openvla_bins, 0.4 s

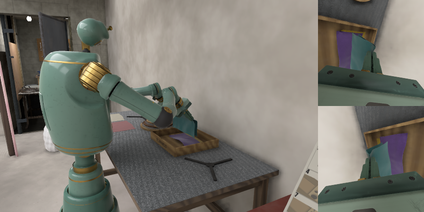R 186 72 1296, 62 65 44, -66 74 -16, 2. L 101 33 1469, 61 64 46, 65 -74 17, 2. Base. Camera 540, -1 -98 -22

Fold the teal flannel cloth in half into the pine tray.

165 134 147 130 130 123 0 164 134 147 129 129 124 4 128 128 128
